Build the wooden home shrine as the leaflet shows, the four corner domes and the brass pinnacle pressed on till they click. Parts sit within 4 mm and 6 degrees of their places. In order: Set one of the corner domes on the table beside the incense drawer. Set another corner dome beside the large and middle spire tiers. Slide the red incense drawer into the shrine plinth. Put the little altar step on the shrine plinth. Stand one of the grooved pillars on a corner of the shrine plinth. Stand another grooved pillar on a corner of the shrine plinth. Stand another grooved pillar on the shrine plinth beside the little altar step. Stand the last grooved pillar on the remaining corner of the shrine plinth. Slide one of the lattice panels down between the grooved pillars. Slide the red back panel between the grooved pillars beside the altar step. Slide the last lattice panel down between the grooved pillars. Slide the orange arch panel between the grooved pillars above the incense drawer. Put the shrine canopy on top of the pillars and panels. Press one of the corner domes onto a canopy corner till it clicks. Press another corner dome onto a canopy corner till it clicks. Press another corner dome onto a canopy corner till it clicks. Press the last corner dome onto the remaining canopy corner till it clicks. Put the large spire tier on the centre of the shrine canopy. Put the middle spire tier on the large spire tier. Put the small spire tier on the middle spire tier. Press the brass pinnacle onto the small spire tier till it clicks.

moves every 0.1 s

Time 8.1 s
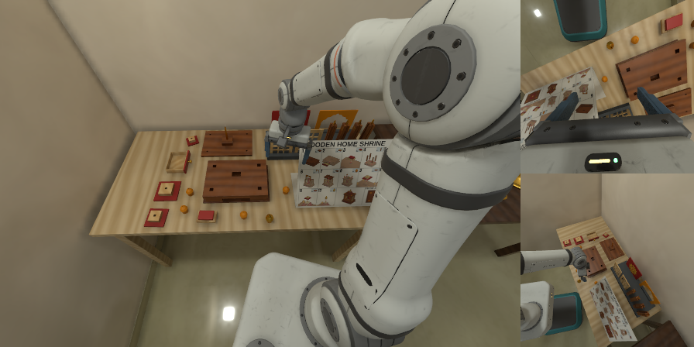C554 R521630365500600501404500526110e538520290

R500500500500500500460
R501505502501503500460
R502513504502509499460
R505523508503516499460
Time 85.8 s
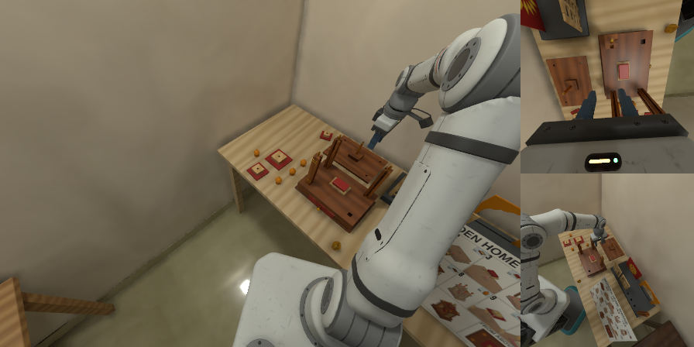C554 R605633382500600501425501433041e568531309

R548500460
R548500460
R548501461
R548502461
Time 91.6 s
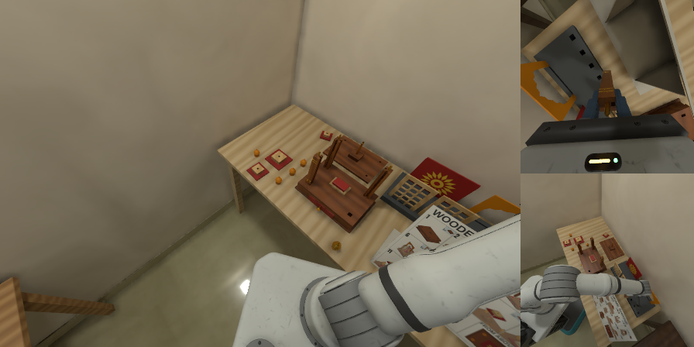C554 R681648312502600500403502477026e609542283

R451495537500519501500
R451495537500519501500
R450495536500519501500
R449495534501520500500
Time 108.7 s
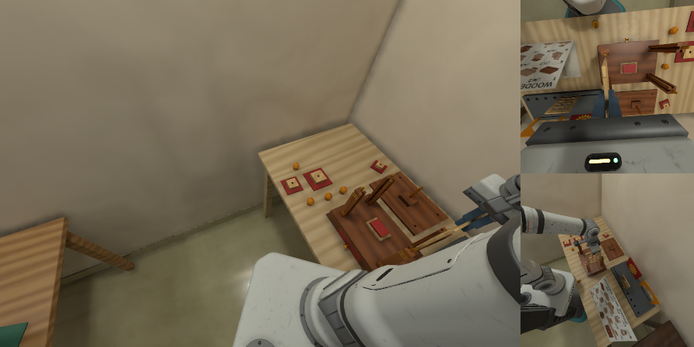C554 R620620301500600500460500592005e549515262

R500548500
R500549500
R499548499
R499544499
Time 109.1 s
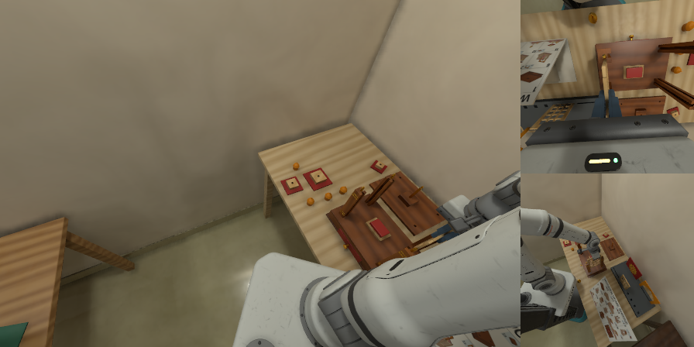C554 R620641301500600500460500592005e562517269

R500535500
R500526500
R500517500
R500510500
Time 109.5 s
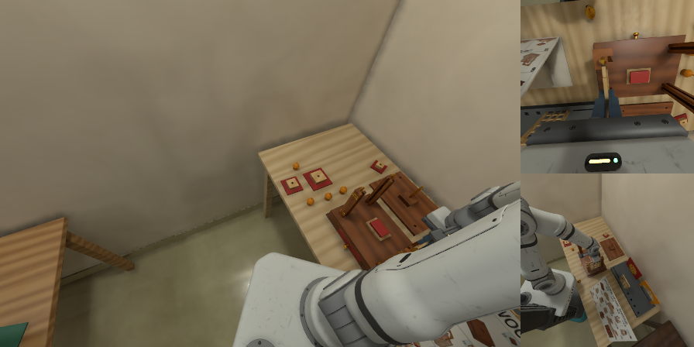C554 R620653301500600500460500592005e572520275

R500505500
hold
hold
R501500500
hold
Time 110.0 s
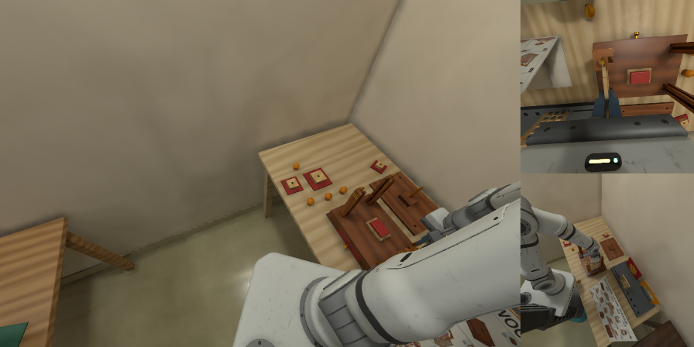C554 R620654301500600500460500592005e572520275

hold
hold
R500500500
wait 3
R500500500500500500529
hold
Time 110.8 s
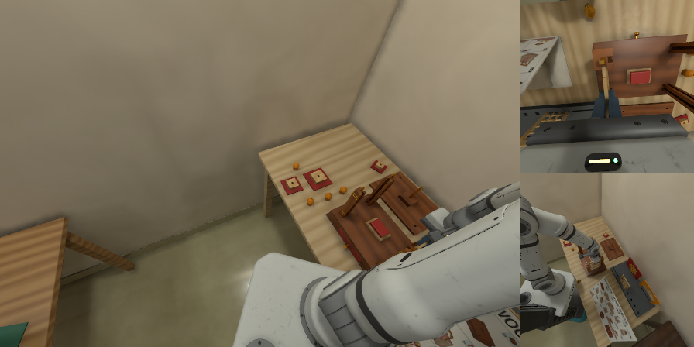C554 R620654301500600500460500592005e572520275

hold
hold
hold
hold
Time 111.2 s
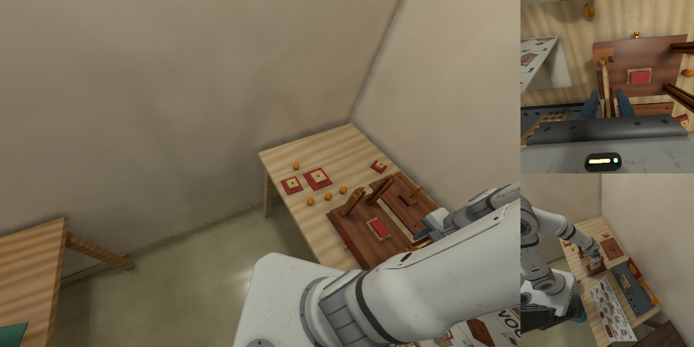C554 R620654301500600500460500592034e572520275

hold
R500493500
R500483500
R501475500500501500500
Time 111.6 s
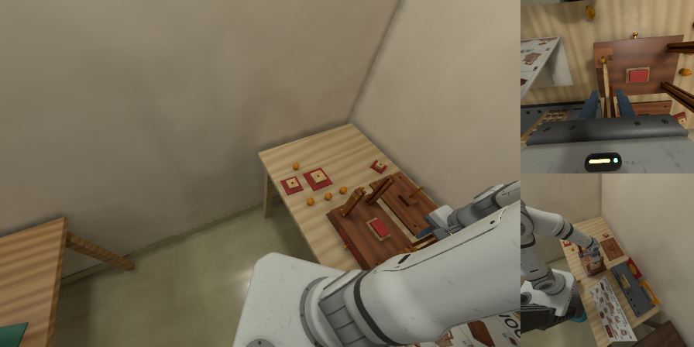C554 R620649301500600500460500592034e570519273

R505471500499503500500
R516469500499508500500
R530468500500516500500
R543475500500523500500
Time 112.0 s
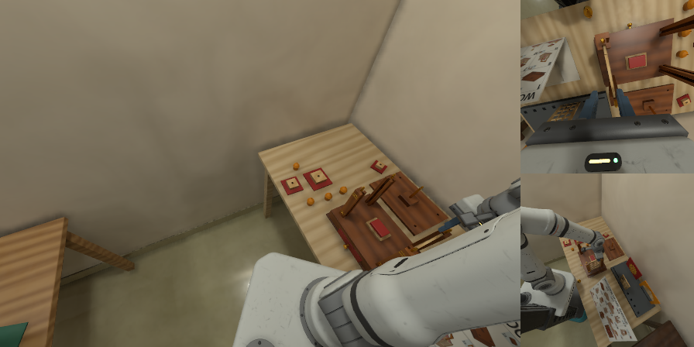C554 R627637301501600500472500596034e565517270

R552487500500527500500
R557501501500529500500
R558510500500531500500
R558515500500531499500
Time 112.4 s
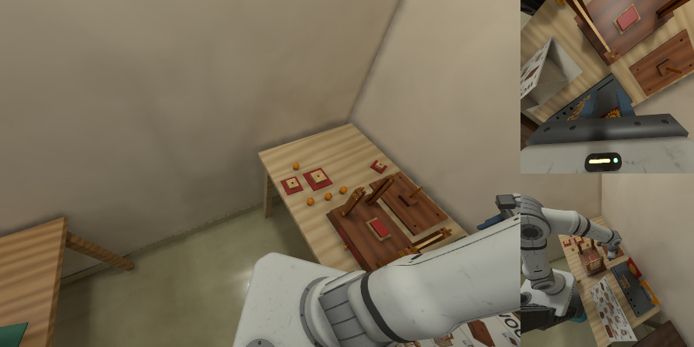C554 R650636301500600500515500599034e580522274

R557518500500530499500
R557519500500530499500
R557519500500530499500
R557519501500530499500
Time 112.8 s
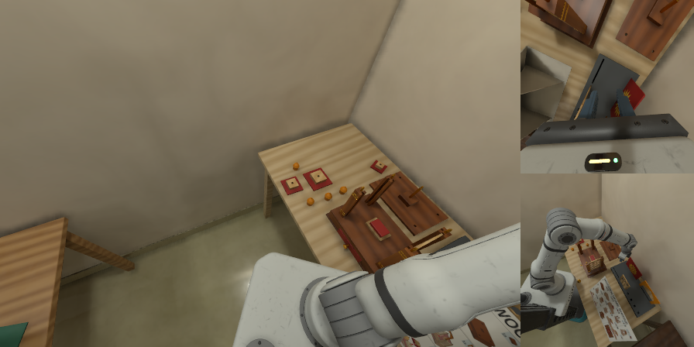C554 R675643301500600500557500582034e600534277

R556520501500530500500
R553519501500528500500
R549517500500525499500
R539513500500520499500
